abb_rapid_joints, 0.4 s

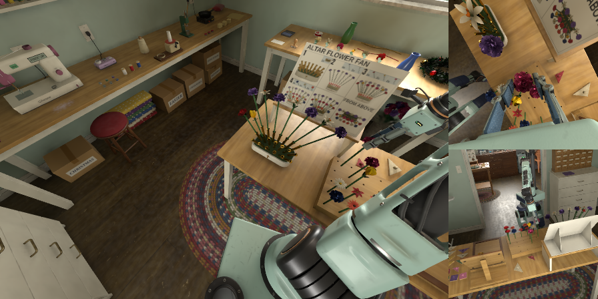R joints 36 36 3 83 13 64 -97, 524 -255 294, 10 21 -97, 84 -54 -4, 50. Torso joints 442. Base. Camera -12 157 787, 54 18 -82, 32 -95 0
MoveAbsJ [35.7,36.3,2.6,82.9,13.1,63.7,-96.8], vmax, fine, tool0;
g_MoveTo 50.1;
Set_torso [442.3];
Set_base [0.0,0.0,0.0];

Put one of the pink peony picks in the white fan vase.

MoveAbsJ [33.8,22.8,2.8,101.9,14.0,56.6,-92.9], vmax, fine, tool0;
g_MoveTo 43.3;
Set_base [0.1,0.0,0.0];
